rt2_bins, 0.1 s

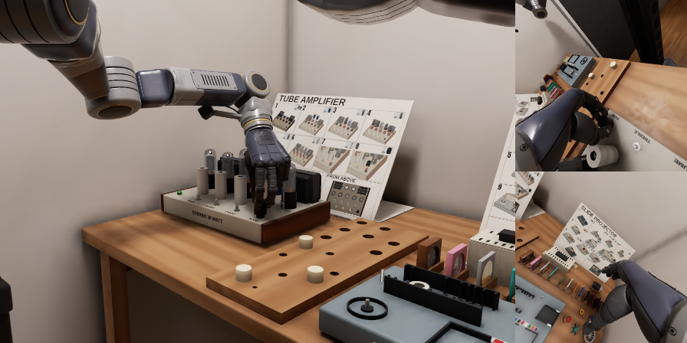R 482 -312 332, 0 0 -100, 100 0 0, 96, tips 15 -12 123, 21 106 124, 4 106 125, -13 107 122, -28 104 102. L 515 265 84, 0 0 -100, 47 88 0, 17, tips 18 -30 125, 25 -63 126, 5 -62 125, -9 -40 58, -21 -40 53. Base. Camera -147 -355 342, 71 67 -22, 69 -73 0

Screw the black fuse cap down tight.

0 128 128 128 128 128 128 0 128 128 128 128 128 128 128 128 128 128 128 128 128 128 128 128 128 128 128 128 161 206 128 130 128 128 126 128 128 127 128 128 128 128 128 128 129 128 128 128
